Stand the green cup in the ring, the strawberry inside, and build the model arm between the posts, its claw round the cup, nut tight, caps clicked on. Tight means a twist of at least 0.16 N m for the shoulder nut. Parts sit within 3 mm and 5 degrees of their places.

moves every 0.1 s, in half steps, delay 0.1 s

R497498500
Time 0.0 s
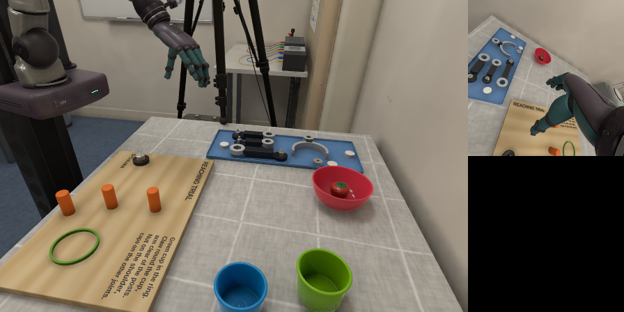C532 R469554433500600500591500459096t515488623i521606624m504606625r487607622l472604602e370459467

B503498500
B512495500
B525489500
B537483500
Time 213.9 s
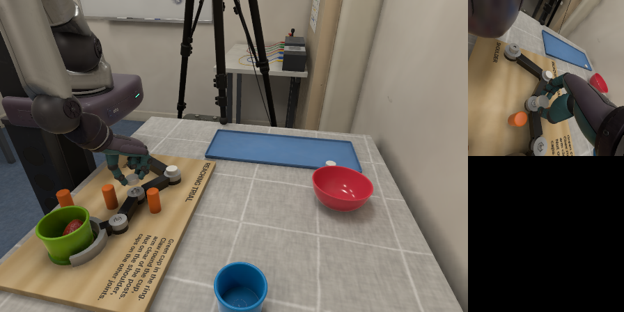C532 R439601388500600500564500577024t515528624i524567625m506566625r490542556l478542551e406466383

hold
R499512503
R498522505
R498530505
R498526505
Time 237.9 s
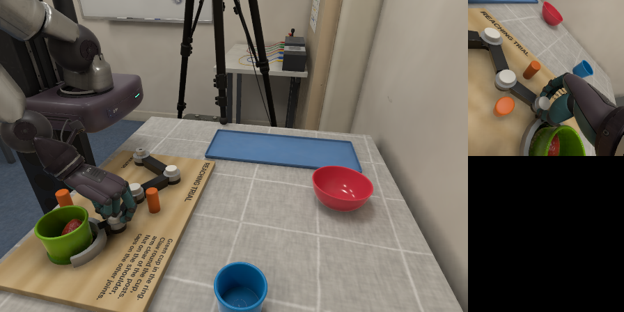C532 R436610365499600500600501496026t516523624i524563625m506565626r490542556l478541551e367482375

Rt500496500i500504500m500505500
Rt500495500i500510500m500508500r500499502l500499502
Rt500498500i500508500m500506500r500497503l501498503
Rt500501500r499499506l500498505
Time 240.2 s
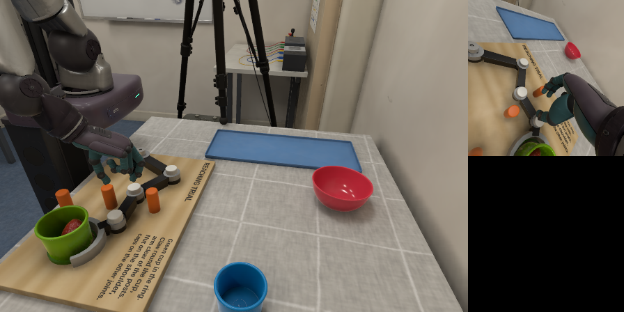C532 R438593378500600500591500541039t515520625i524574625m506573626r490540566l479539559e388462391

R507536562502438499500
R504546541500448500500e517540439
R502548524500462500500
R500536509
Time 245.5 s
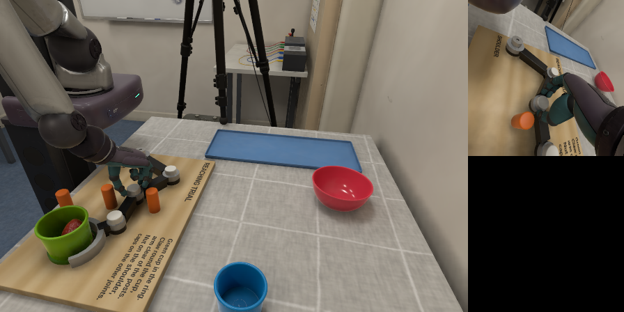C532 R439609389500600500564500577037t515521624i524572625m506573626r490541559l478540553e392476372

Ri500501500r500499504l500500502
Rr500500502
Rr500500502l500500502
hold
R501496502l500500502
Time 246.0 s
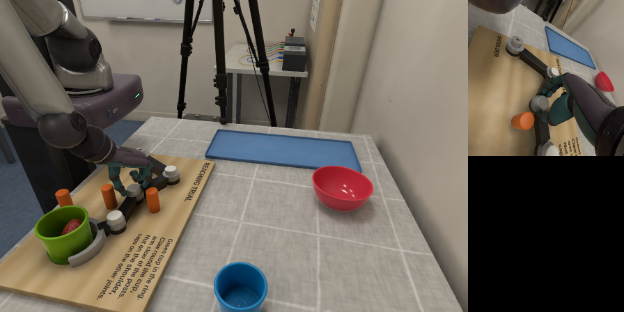C532 R439609389500600500564500577037t515521624i524573625m506573626r490540565l478539558e392476372

R501476502
R501450502
R500418500
R504394500
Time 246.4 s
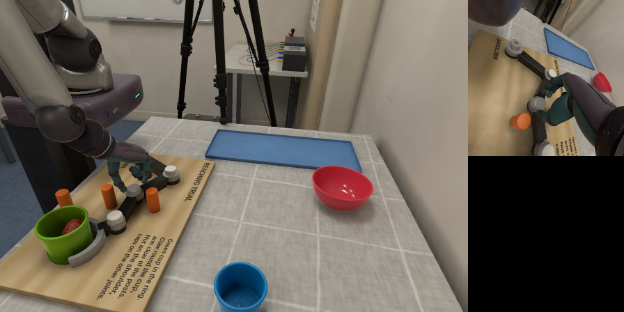C532 R439605389500600500564500577037t515521624i524573625m506573626r490540566l478539559e392473375

R521380497
R541380496
R563392491
R574408489
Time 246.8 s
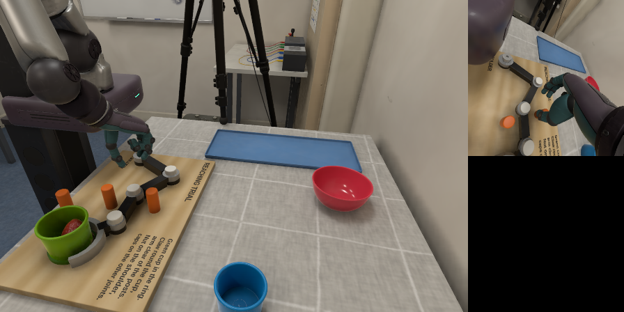C532 R443586388500600500564500576038t515521624i524573625m506573626r490540566l478539559e393460393

R575426487
R565440490
R542462493
R521480497
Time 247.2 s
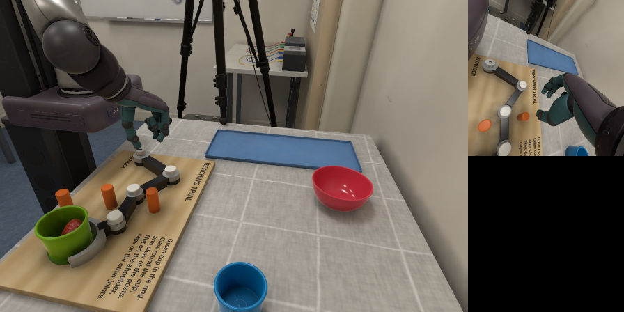C532 R454573386500600500564500577038t515521624i524573625m506573626r490540566l478539559e397456402

hold
hold
hold
hold
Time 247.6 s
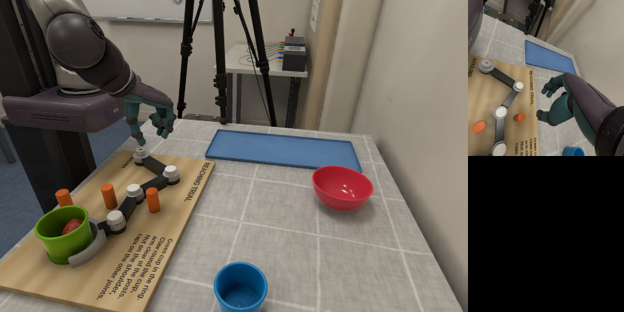C532 R456572386500600500564500577038t515521624i524573625m506573626r490540566l478539559e398455402

hold
hold
hold
hold
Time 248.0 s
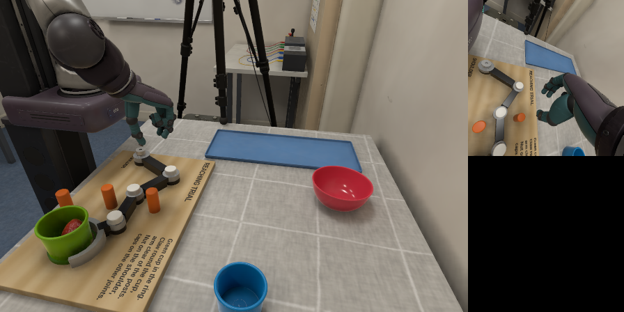C532 R456572386500600500564500577038t515521624i524573625m506573626r490540566l478539559e398455402

hold
hold
hold
hold
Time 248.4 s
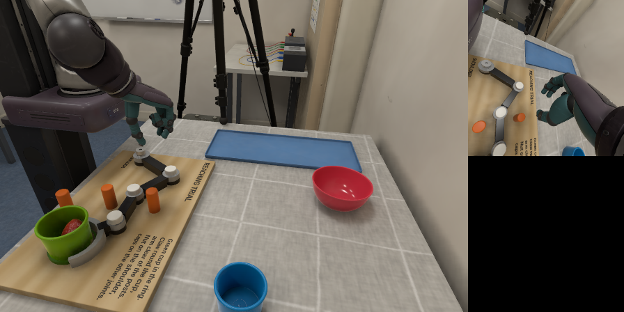C532 R456572386500600500564500577038t515521624i524573625m506573626r490540566l478539559e398455402

done
